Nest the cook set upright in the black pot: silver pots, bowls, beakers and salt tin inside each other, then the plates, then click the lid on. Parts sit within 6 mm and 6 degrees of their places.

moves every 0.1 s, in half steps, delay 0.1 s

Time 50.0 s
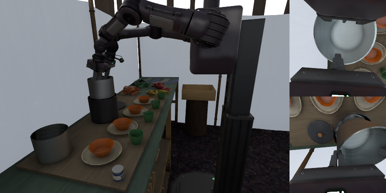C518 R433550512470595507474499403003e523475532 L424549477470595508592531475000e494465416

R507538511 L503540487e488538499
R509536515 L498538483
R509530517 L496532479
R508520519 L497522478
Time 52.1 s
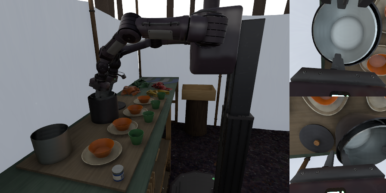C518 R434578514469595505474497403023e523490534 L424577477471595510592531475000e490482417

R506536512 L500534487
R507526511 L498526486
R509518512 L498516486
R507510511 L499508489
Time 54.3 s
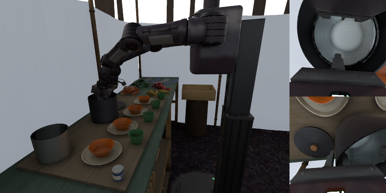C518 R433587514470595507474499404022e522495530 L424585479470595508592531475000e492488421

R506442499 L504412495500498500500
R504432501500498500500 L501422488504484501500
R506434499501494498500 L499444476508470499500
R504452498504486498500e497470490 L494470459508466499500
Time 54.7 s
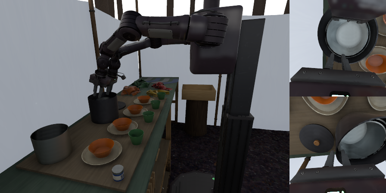C518 R433575514469595507474499403022e522488533 L424568478469595508593532480024e491478416

R501470498507480498500 L488486447509464502500
R502478497508476499500 L486496443510464500500
R505478497508474499500 L487500442510466500500
R504478498510474497500 L489500443507466501500
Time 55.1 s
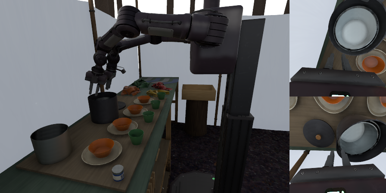C518 R433567514470595507488503401022e523482533 L421564467467594506594532509024e489477407

R504476498510476497500 L489498443507464501500
R505478497507476498500 L489500443510464500500
R502478497507474498500 L489502443510466500500
R502478497508474499500 L487500442509466502500
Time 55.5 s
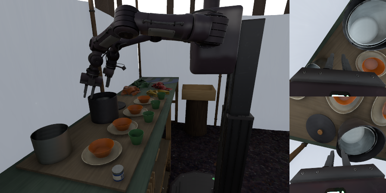C518 R433562513470595507508510401022e523478533 L418564455466594503588531536024e488478398

R504478495508476499500 L489500443507464501500
R504478495508476499500 L488498445508464499500e501504486
R504478495507476498500 L488498445510466500500
R502478497507476498500 L489498446509466502500
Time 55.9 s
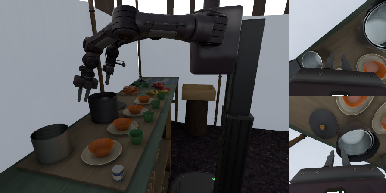C518 R433558512470595507528516405022e523475532 L414565442465594500575528561024e489479390

R502478497508476499500 L490500444507466501500
R504480495510474497500e498486480 L489498443509464502500
R504478495510474497500e497482478 L489500443509464502500
R504478495508476499500 L489500446508466499500
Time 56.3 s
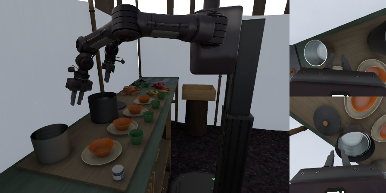C518 R432553511470595507546521414022e523471530 L411565429465594497555523580024e490481383

R502478497507476498500 L489500446508466499500
R504480498507474498500 L490498444509464502500
R502478497508476499500 L489498446509464502500
R505478497508476499500 L488498445509464502500
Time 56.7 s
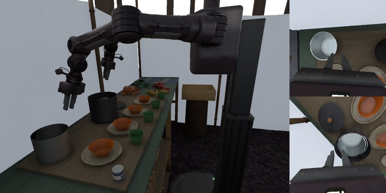C518 R432549510470595507562525426022e524467528 L408565417466594494531517594024e491483378

R504478495507474498500 L490500444507466501500
R502478497507476498500 L492500445507466501500
R504480498508476499500 L491498447509466502500
R504480498508474499500 L489498446509466502500
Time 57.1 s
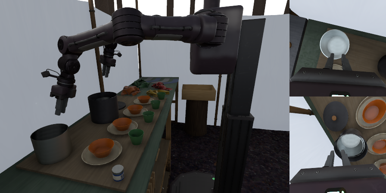C518 R432544508470595507575528441022e524464526 L405566404468594491504511599024e491485375

R502478497507474498500 L489500446509464502500e496506515
R504478495507476498500 L491506447510464500500
R504478498508476499500 L491512450509466502500
R504482498508478499500 L493530454504474501500
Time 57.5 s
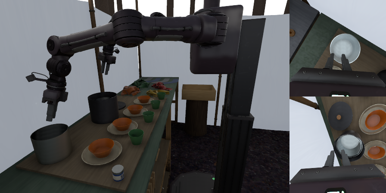C518 R432539507470595507586530459022e525460524 L401567392470595490477503597024e491486375

R504484498507482498500 L495546461503482500500
R504488498504486498500 L499548476
R504492501503490500500e495510491 L502538491502498501500
L506520499
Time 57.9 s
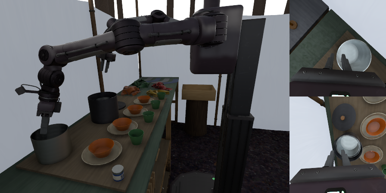C518 R432536506470595508591531473022e525458522 L399576383472595488462500593024e490492379

R506498502
hold
R504498501
hold
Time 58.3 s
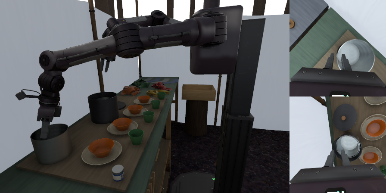C518 R432535506470595508592531475022e525459523 L398579382471595489462500593024e490494379

hold
hold
L509496505
R506500505 L511496506
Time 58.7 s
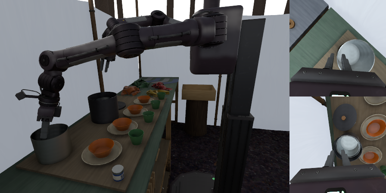C518 R431535506470595508592531475022e525459522 L398579382471595489462500593024e490494379

hold
L508498503
L508498503
hold
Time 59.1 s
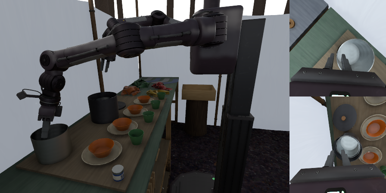C518 R432536507470595508592531475022e525459523 L399579383471595489462500593024e491494378

R504500501500500500478 L507498501
L509508502
R506498499 L510522500
L509530502
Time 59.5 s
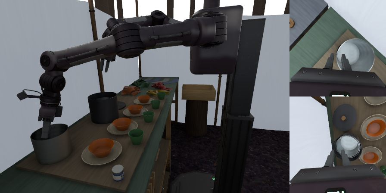C518 R432536507470595508592531475022e525459523 L399580383471595489462500593024e491494378

R504498498 L506532502
R504498498 L507528501
L509524502
L507512501
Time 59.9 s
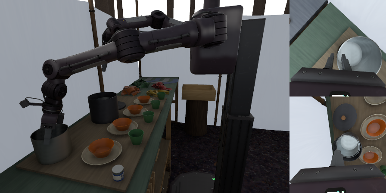C518 R431536506470595508592531475000e525459522 L399587383472595489462500593024e491499381

hold
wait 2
R504500501
hold
hold
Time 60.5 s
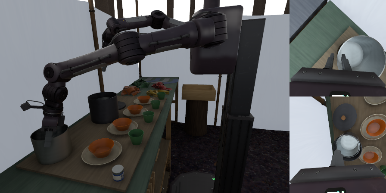C518 R431536506470595508592531475000e525459522 L399589383471595489462500593024e491500382

hold
hold
L509496502500500500476
hold
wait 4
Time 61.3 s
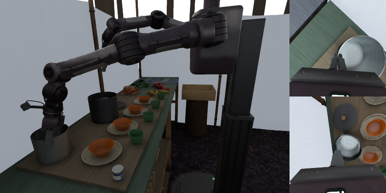C518 R431536506470595508592531475000e525459522 L399589383472595489462500593004e491500382

L508488503
L508468503
L506448505
R507498501 L510434510503500502500
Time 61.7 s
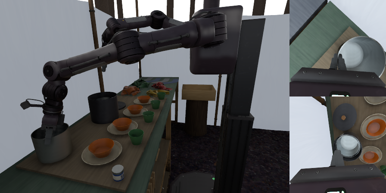C518 R431536506470595508592531475000e525459522 L399587383472595488463500593004e491498381

L516430528503504502500e502462478
L521430554502512501500e499458492
L524432577502518501500
L526436587502518501500
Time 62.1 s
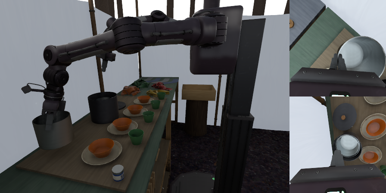C518 R432536505470595508592531475000e525459522 L401575387471595490465499594003e492489374

L526438589500520500500
L527436592501520498500
L527438592503520500500
L527442592502520501500
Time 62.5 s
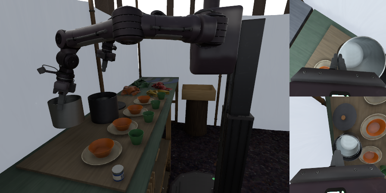C518 R431536506470595508592531475000e525459522 L406561406470595494480500598003e491483375

L529448596502520501500e490474545
L529456602502520501500
L531468603500520500500
L531482606500520500500
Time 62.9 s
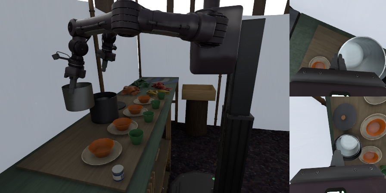C518 R432536505470595508592531475000e525459522 L412548430469595500497499600003e490477383

L530490607503518500500
L531494606503520500500e496496570
L531496606502520501500e502484575
L531496603502518501500e507478582
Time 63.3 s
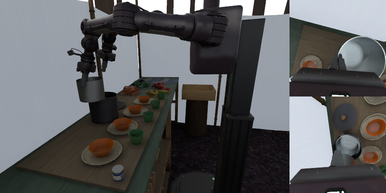C518 R431536506470595508592531475000e525459522 L418546454470595505513499599003e489476396

L528496591502516501500e509486576
L522494566502512501500
L516496538503508500500
L507498513
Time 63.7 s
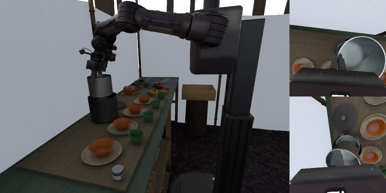C518 R432536506470595508592531475000e525459522 L423546474470595508525499597003e491472410

hold
hold
hold
hold
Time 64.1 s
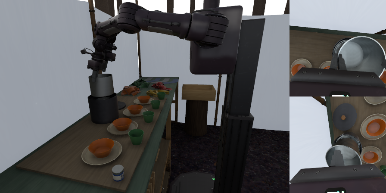C518 R431536506470595508592531475000e525459522 L424546476470595509526499597003e491473411

L504496498
L501498496
hold
hold
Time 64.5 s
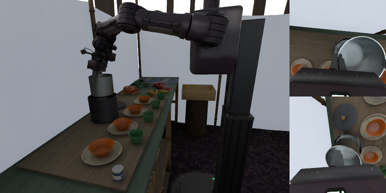C518 R432536506470595508592531475000e525459522 L424546476470595509526499597003e491473411

hold
R506506499 L504496498500500500500
R506514499 L502496497
R506524499 L501498498500500500500
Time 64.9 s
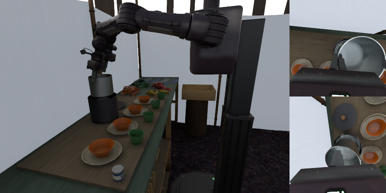C518 R432537506470595508592531475000e525459522 L423546475470595509526499597003e491473412

R504532501 L503502500
R504536501 L504508498500500500500
R504538501 L504512498
R505538504 L506518499
